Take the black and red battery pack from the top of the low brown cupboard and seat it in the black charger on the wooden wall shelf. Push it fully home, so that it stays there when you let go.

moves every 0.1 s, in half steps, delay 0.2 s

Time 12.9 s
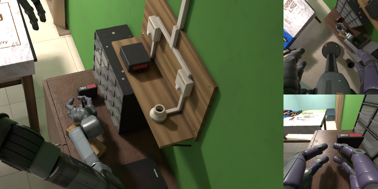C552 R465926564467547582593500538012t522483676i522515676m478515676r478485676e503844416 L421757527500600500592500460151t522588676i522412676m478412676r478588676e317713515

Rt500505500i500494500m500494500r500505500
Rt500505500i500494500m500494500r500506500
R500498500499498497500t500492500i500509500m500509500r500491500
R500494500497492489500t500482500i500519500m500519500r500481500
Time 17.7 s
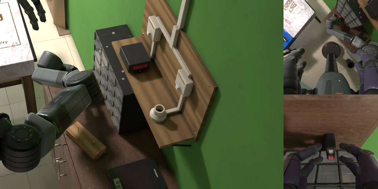C552 R470921584550584520463501593047t522467676i522533676m478534676r478467676e479807489 L421757527500600500592500460151t522588676i522412676m478412676r478588676e317713515

R510518503t500505500i500494500m500494500r500506500
R506508501t500505500i500494500m500494500r500506500
Rt500505500i500494500m500494500r500506500
Rt500505500i500494500m500494500r500502500
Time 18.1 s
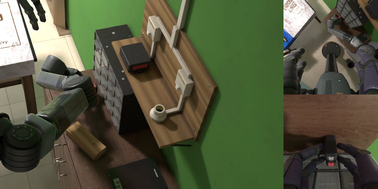C552 R473926585550584520462500593035t522472676i522527676m478528676r478473676e477810489 L420757527500600500592500460151t522588676i522412676m478412676r478588676e317713515

Rt500505500i500499500m500498500r500501500
Rt500507497i500489496m500490496r500511496
Rt500518492i500472488m500473488r500529488
Rt500529486i500457478m500458478r500543478
Rt500531485i500455475m500456476r500546475
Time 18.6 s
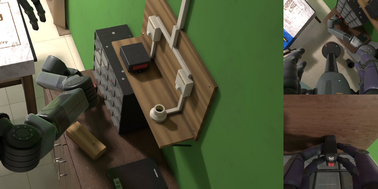C552 R473926585550584520462500593028t522477676i522524676m478523676r478476676e477810489 L420757527500600500592500460151t522588676i522412676m478412676r478588676e317713515

hold
hold
Rr500544476
hold
R497496501
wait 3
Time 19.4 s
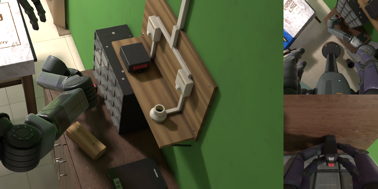C552 R473926585550584520462500593026t522478675i522523676m478523675r478477676e477810489 L421757527500600500592500460151t522588676i522412676m478412676r478588676e317713515

R488490493
R473486488
R457488484
R449490480
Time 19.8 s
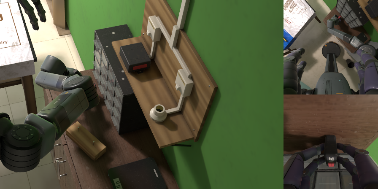C552 R471925584550584520462500593026t522478675i522523676m478523675r478477676e477810489 L421757528500600500592500460151t522588676i522412676m478412676r478588676e317713515

R451496481
R461504484
R473508488
R481506492
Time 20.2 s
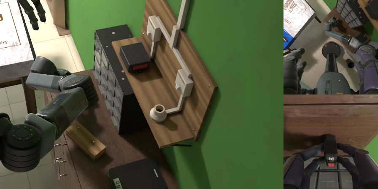C552 R460924580550584520462500593026t522478675i522523676m478523675r478477676e476810490 L420757527500600500592500460151t522588676i522412676m478412676r478588676e317713515

R490504497e491498504
hold
hold
hold
